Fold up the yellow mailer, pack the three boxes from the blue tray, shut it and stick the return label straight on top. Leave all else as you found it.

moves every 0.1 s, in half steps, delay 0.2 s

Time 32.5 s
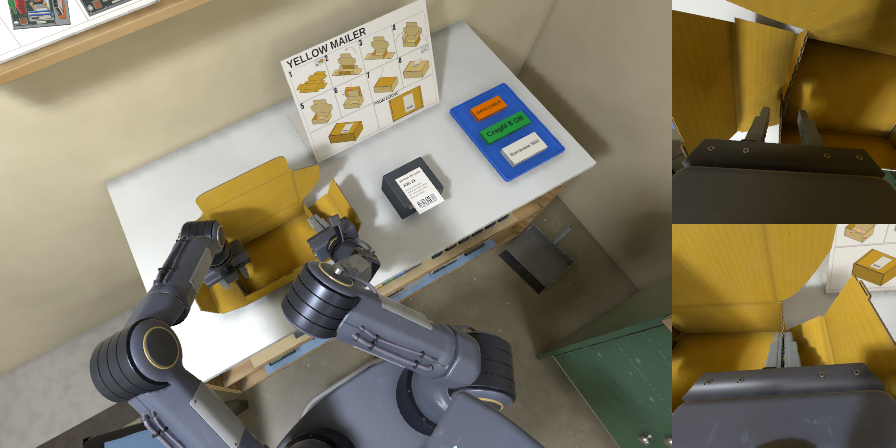C566 R478756364451549573583500556002e490659288 L431757324506599491583500556040e428653265

L422426480522510489500
L413462468519506486500
L404498454516502479500
L402532446513500477500
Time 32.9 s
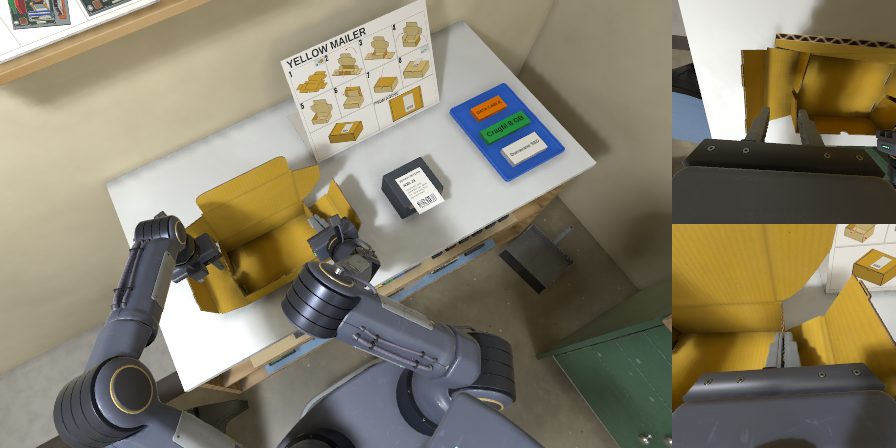C566 R478756364451549573583500556002e490659288 L419737323510599504586489550040e423645250

L412566449511500481500
L447592468509500484500e438564484
L515610506510500483500
L561598534509500484500
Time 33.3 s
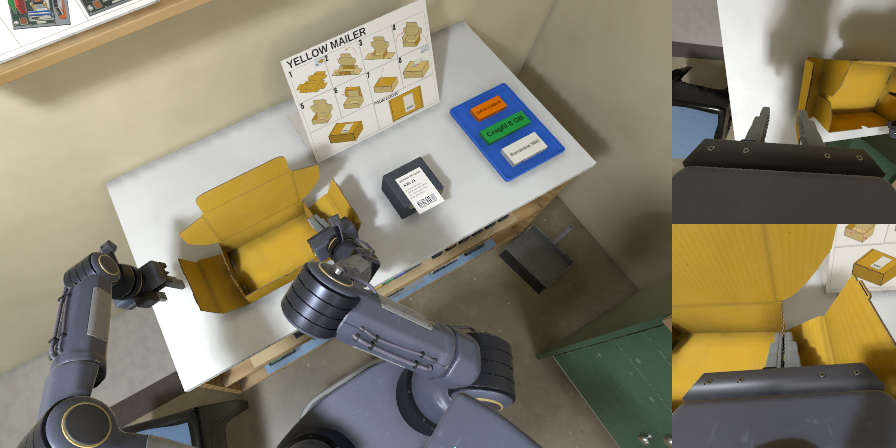C566 R478756364451549573583500556002e490659288 L398744312526596515583471547040e411652239

L566552534507500488500
L552506526506500490500
R499520493496498495500 L541478521510500485500
L543466522511500481500
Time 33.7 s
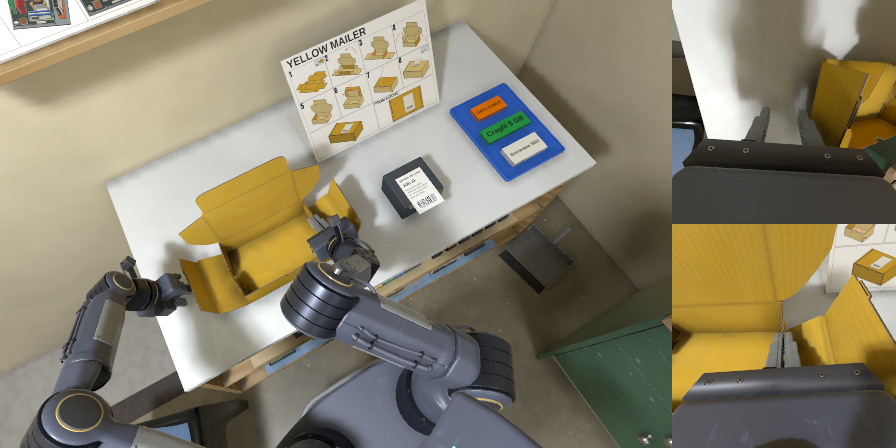C566 R478756364452549573583500555002e490659288 L405763316537591520579458544040e403664243

R499520493 L549456523507500488500
L554450526500500500500
L557458529492500514500
L556472531488500521500
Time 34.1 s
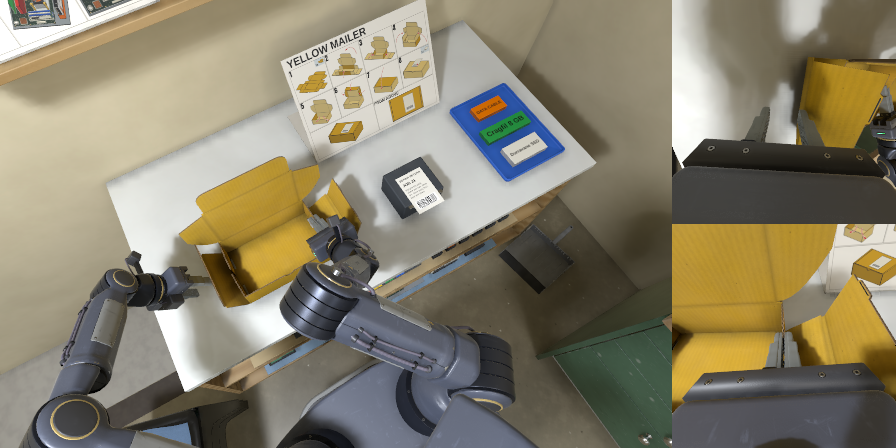C566 R478756364452549573584500555002e490659287 L413756320546585526574447542040e403663241

L554484530488500521500
L552496526491500516500
L546508524494500510500
L536520522498498515500
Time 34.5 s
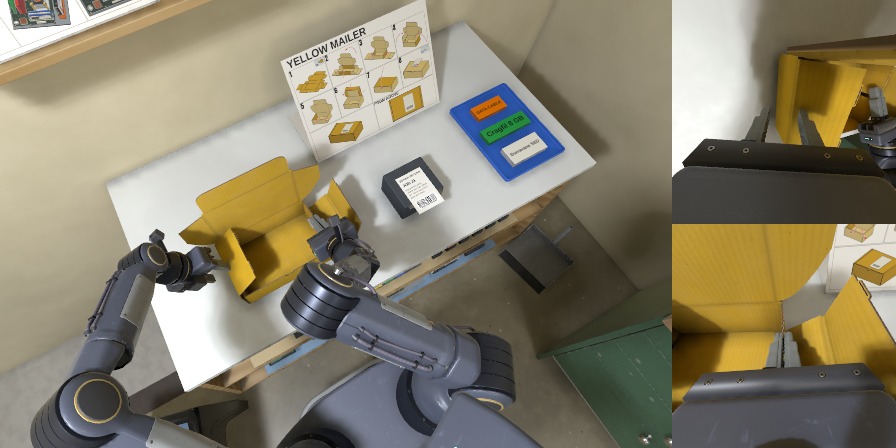C566 R478756364452549573583500555002e490659287 L425749327534592520580460545040e413655249

L517532523511494534500
L498538524521490548500
L490542526525490553500
L488544530524492548497
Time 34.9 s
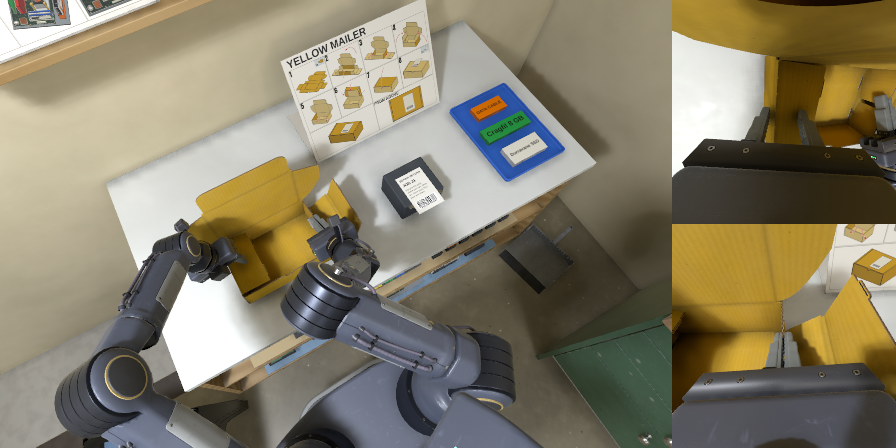C566 R478756364452549573583500555002e490659287 L432753332519596521584473547041e421651256

L488546530524496543500
L490534526520498534500
L497514517511500517500
hold
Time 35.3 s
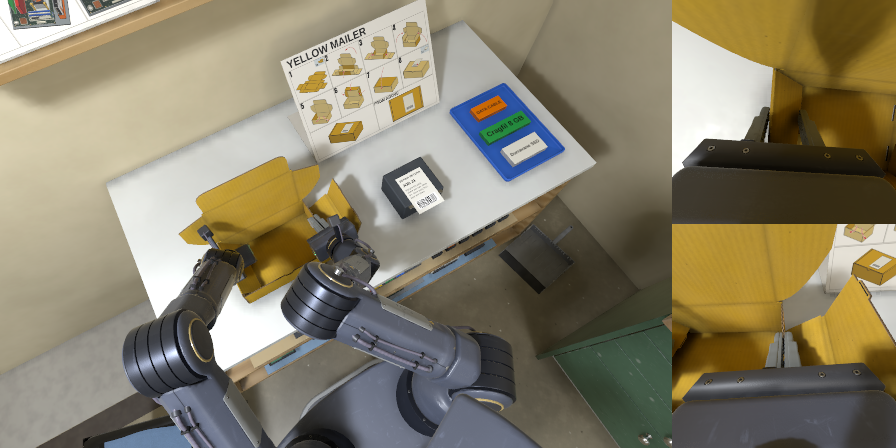C566 R478756364452549573583500555002e490659287 L428763338483591538587496549040e446646270

L503504504503500499490
L503504504503500499490
L506502506502500501505
hold
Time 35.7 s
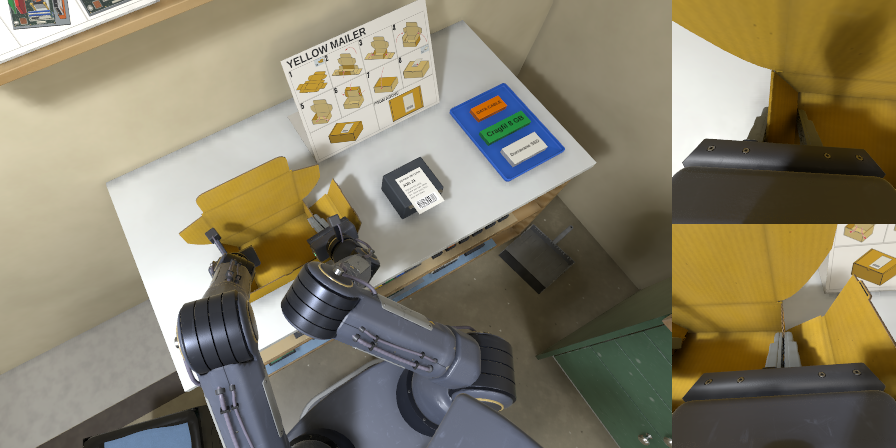C566 R478756364452549573583500555002e490659287 L427764339476588542587500549035e457647274

hold
hold
hold
hold
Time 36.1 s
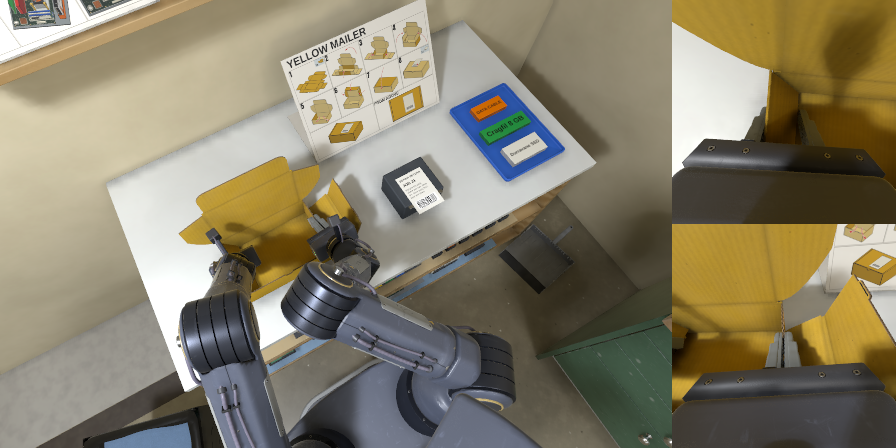C566 R478756364452549573583500555002e490659287 L428764339476587542587500549041e458648275

L503502502e483502497
hold
Le478502495
hold
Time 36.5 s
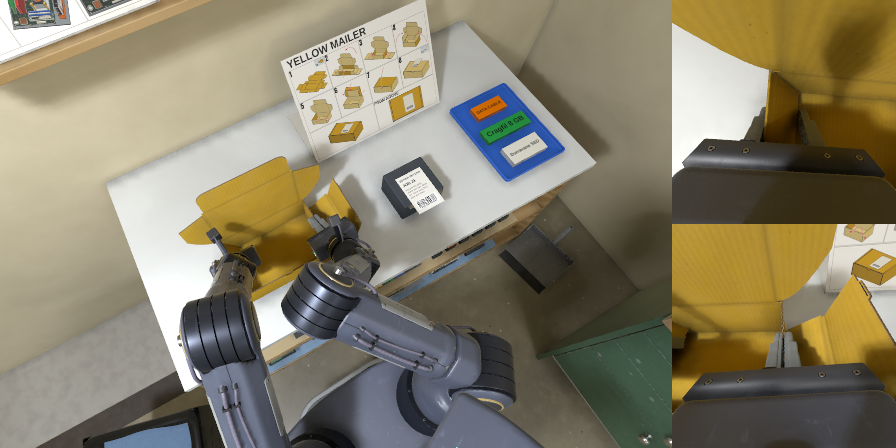C566 R478756364452549573583500555002e490659287 L428764340476587542587501549042e456648274

Le469502494
hold
Le454506488
Le441510483
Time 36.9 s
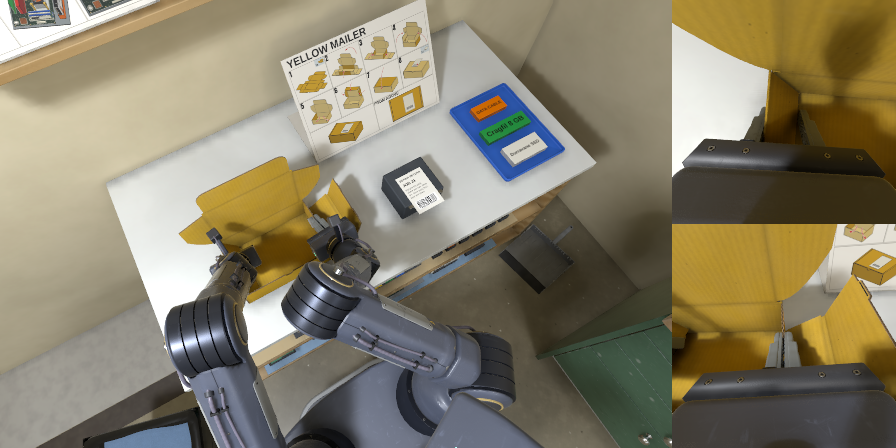C566 R478756364452549573583500555002e490659287 L428764340476587542587501549042e451648273

L502502501501500498497e443514484
L500500500501500498490e455512486
L492500498500500500490e473506492
L486500497502500501490e489502496
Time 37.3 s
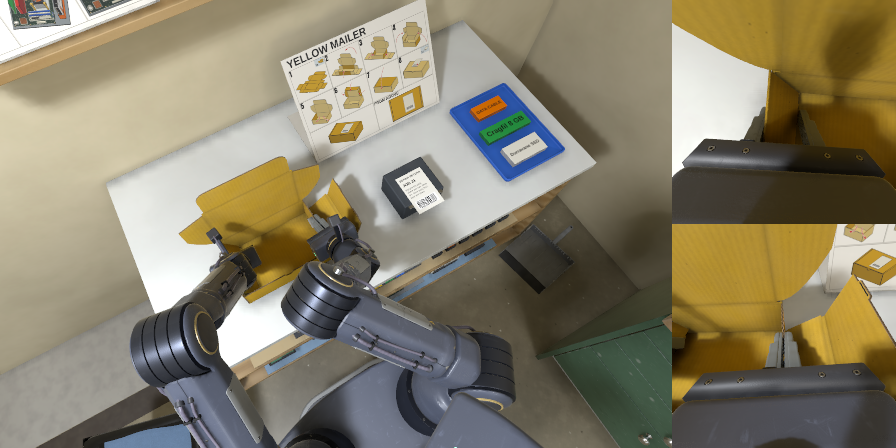C566 R478756364452549573583500555002e490659287 L428765340476587542587500549042e441649270

L479500493
L481498494501500503490
L482500495498498508490
L489506496498498508490
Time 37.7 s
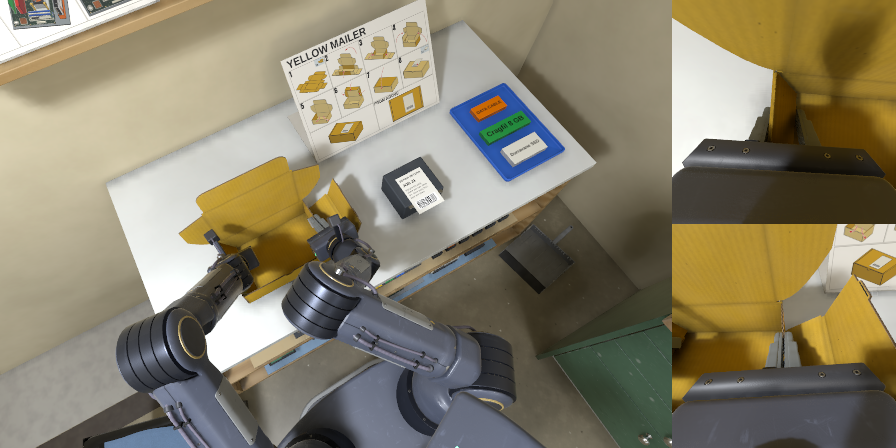C566 R478756364452549573583500555002e490659287 L427765339477587544588499548033e438650269

L490520497499498506490
L492528498495498509490
L491524495490498517500
L492520498486500524500
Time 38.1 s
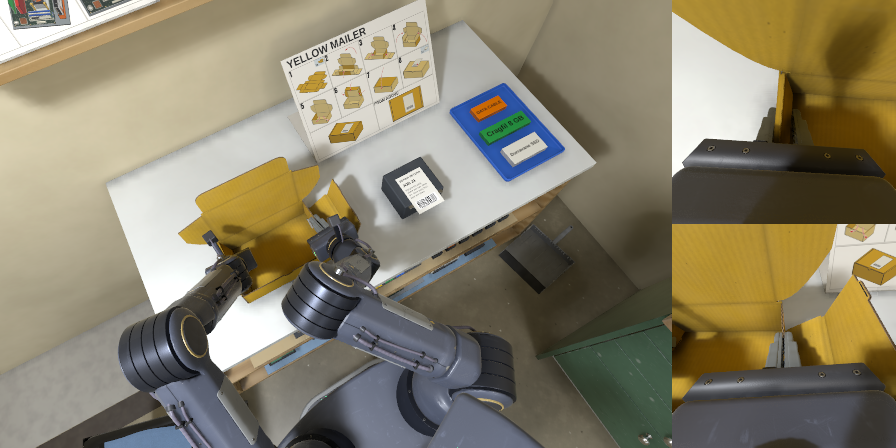C566 R478756364452549572583500556002e490659288 L425765339474586543587502548020e439650269

L492518498485500526500
L496520500490500522492
L501524503496500511500
L503526504504498497500
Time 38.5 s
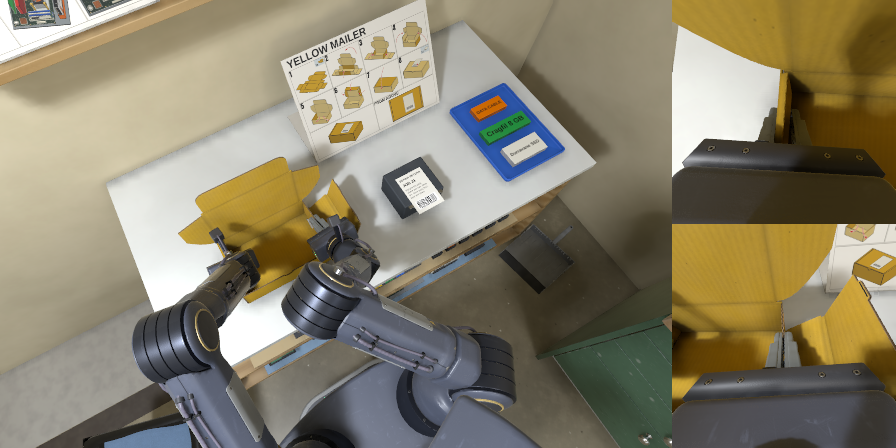C566 R478757364452549572583500556002e490659288 L423766337463586536586517548019e442651272

L508530507512496482500
L510530508515498477491
L508528507510500487495
hold
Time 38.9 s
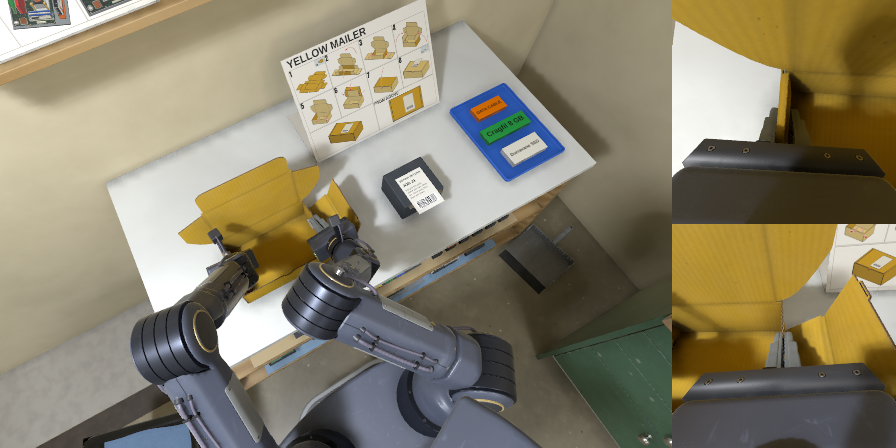C566 R478757364452549572583500556002e490660288 L423766338469587539587510549016e440651271

hold
hold
L502524505502504505496
hold
hold
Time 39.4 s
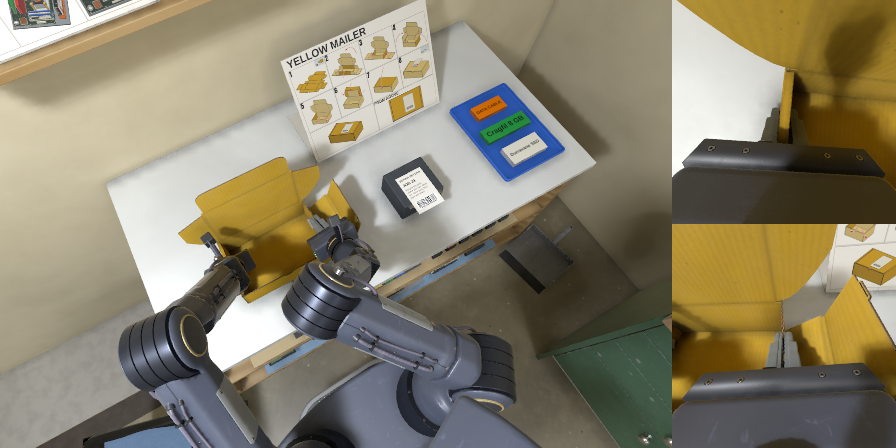C566 R478757364452549572583500556002e490659288 L424767338475587542587501550013e438651270

hold
R500500500500500500500 L500500500500500500500
hold
hold
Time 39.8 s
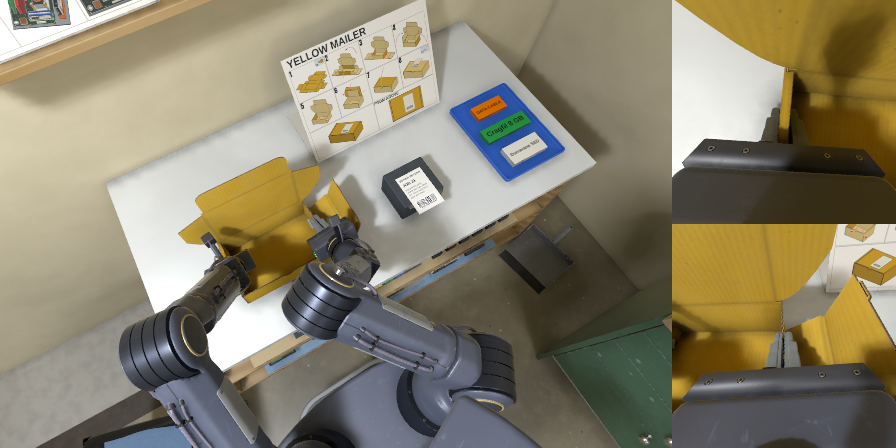C566 R478757364452549572583500556002e490659288 L424767338475587542587501550013e438651270

hold
L500502504
hold
L496506507499500513500
